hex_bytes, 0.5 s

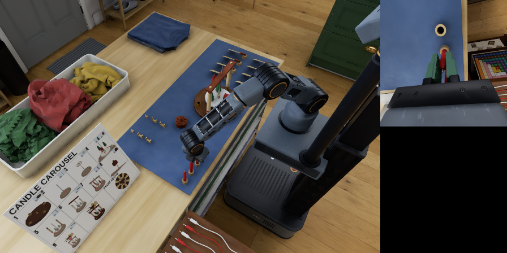R 35 994 571, 13 97 21, 84 0 -55, 13. Base. Camera 1083, 0 81 59, 100 0 0

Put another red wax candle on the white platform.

92D7FA6177F27B5786FFF800800800
